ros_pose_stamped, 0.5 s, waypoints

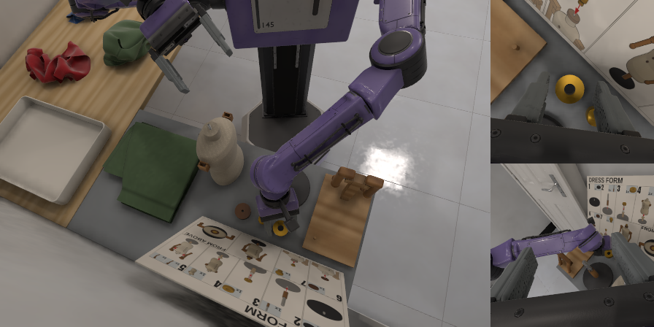R 415 -170 1183, 73 58 -36, 49 -81 -32, 94. L 637 -33 817, 40 9 -91, 23 -97 0, 56. Base. Camera 757 -38 1559, -38 -12 -92, -3 99 -12
right_pose: {position: {x: 0.4154, y: -0.1699, z: 1.1830}, orientation: {x: -0.813, y: -0.134, z: -0.494, w: 0.276}}
right_gripper: {position: 0.0940}
left_pose: {position: {x: 0.6375, y: -0.0333, z: 0.8171}, orientation: {x: -0.972, y: -0.112, z: -0.206, w: 0.024}}
left_gripper: {position: 0.0558}
base: {forward: 0.0000, left: 0.0000, turn_left: 0.000}

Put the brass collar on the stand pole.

right_pose: {position: {x: 0.4152, y: -0.1699, z: 1.1831}, orientation: {x: -0.813, y: -0.134, z: -0.494, w: 0.276}}
left_pose: {position: {x: 0.6420, y: -0.0320, z: 0.7781}, orientation: {x: -0.971, y: -0.112, z: -0.208, w: 0.024}}
